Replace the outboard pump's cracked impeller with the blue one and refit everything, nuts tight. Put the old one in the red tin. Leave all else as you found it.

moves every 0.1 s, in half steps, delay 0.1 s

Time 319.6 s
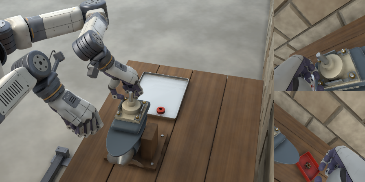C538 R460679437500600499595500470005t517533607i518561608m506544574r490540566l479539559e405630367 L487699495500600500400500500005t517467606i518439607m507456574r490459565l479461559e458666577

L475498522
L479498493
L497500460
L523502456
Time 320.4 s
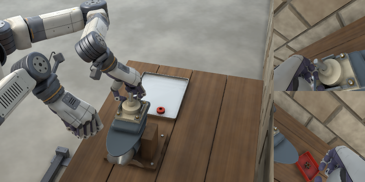C538 R460679436500600500595500470005t517533607i518561608m506544574r490540566l479539559e405630367 L488699494500600499400500501007t524469607i518439607m507456574r490459565l479461559e457665578

L470502530502528500500t495499500
L471502486500530502500t496499499
L485500453500522502500t499500500
L513500453500514500500
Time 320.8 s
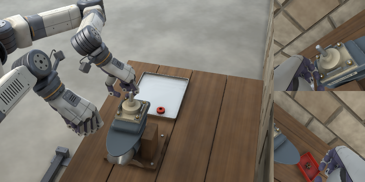C538 R461679439500600499595500470005t517533607i518561608m506544574r490540566l479539559e405630368 L484699497500600501402499518005t517467606i518439608m507456574r490459566l479461559e455666583

L533500456
L533502488
L519500535500498500500
L491500541500484500500t498497498i499497501
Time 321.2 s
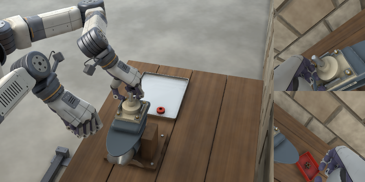C538 R460679436500600500595500470005t517533607i518561608m506544574r490540566l479539559e405630367 L488699494500600500402500522008t521470608i518440607m507456574r490459566l479461559e455667583

L466502527500468500500e504488496
L467502482500470500500
L488498451502476500500
L519498457t500501500i500501500
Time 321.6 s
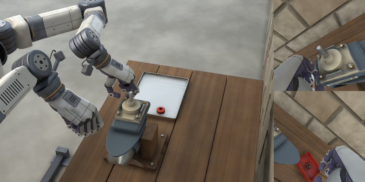C538 R460679438500600499595500470005t517533607i518561608m506544574r490540566l479539559e405630367 L484699494500600499400500501007t517467606i517434609m507456574r490459566l479461559e458665577

L539502483502496500500
L534500524i500502499
L519500545498502500500t501498499i500498500
L491504541500516502500t498497499i500499500
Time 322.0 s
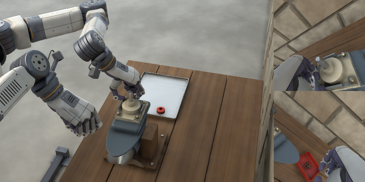C538 R460679437500600500595500470005t517533607i518561608m506544574r490540566l479539559e405630367 L488699496500600500400500500008t521470608i518440607m507456574r490459566l479461559e457666578

L471504522500530500500t496496498
L469502484500530500500e497496508
L483498455500522500500t499500500
L513498455500514500500t500501500
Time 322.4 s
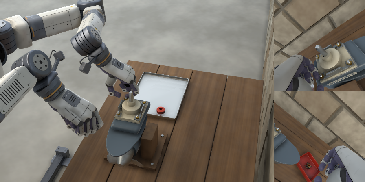C538 R460679439500600499595500470005t517533607i518561608m506544574r490540566l479539559e405630368 L484699497500600500402500518006t517467606i517435609m507456574r490459566l479461559e455666582

L531502462
L535502508i500503499
L519500535500498500500
L493500537502484500500t497498499i499497501
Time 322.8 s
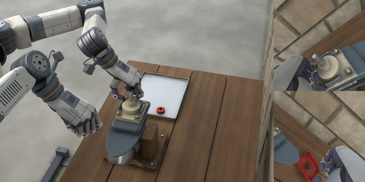C538 R460679437500600500595500470005t517533607i518561608m506544574r490540566l479539559e405630367 L488699496500600500402500521007t519470607i518440607m507456574r490459566l479461559e455667583

L465502519500470500500t498497499
L467500480500470500500
L487498453502476500500e533488435
L519500457500488500500i500501500
